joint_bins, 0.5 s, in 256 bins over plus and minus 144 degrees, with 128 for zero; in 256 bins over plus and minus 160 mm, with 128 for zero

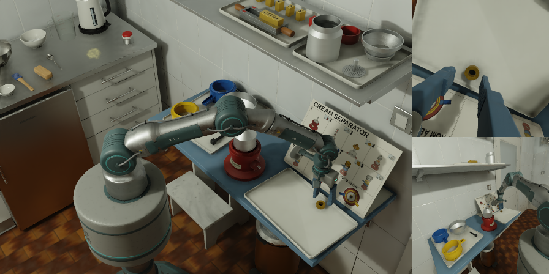R joints 25 65 57 1 57 -45, 688 -309 55, 1 1 -100, -34 94 1, 50. Torso joints 268. Base. Camera -201 -1200 1449, 32 67 -67, 89 -46 -4

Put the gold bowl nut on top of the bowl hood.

128 129 128 127 127 129 142 128 128 128 128
